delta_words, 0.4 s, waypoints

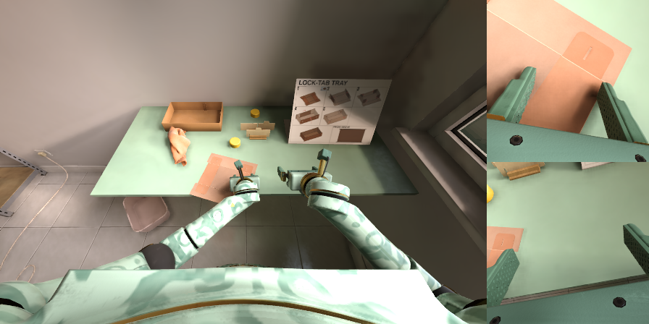R 186 471 304, -1 64 77, 100 1 0, 110. L 0 618 363, -4 70 71, 100 -1 6, 65. Base. Head 0 54. Camera 1394, 0 81 58, 100 0 0

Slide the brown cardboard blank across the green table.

R away 1 L right 7 down 5 near 2 tipnear 1 ccw 1 B500500500
